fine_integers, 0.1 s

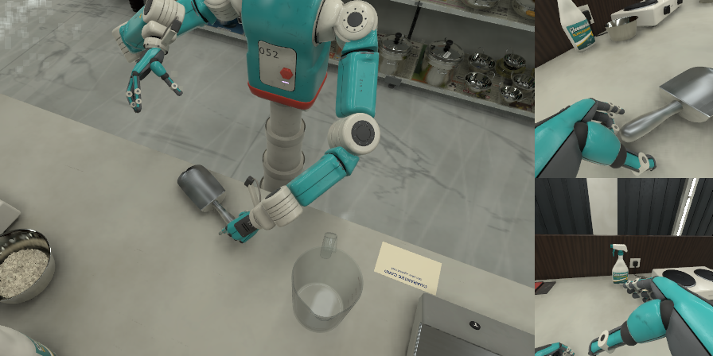R 359 -112 300, 44 65 -62, 85 -53 5, 63, tips 10 -8 81, 14 69 82, 3 70 83, -8 70 80, -19 69 68. L 399 37 32, -40 -44 -80, -87 46 19, 40, tips 10 3 82, 10 -65 83, 4 -29 49, -7 -26 44, -14 -26 39. Camera 760 276 775, -54 -24 -80, -41 91 0
35853,-11190,30001,-21997,-12543,-10968,6340,982,-761,8133,1394,6941,8211,259,6984,8273,-830,7005,8028,-1858,6864,6762,39886,3710,3178,13636,-21165,2072,3956,1003,261,8210,979,-6506,8274,363,-2863,4919,-682,-2636,4402,-1438,-2613,3931

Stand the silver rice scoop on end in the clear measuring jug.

35841,-11196,30005,-22006,-12548,-10979,6340,982,-761,8133,1394,6941,8211,259,6984,8273,-829,7005,8029,-1858,6863,6762,39869,3673,3169,13635,-21168,2070,3202,1003,-270,8219,979,-5995,8281,362,-2862,4911,-684,-2638,4399,-1415,-2580,3973
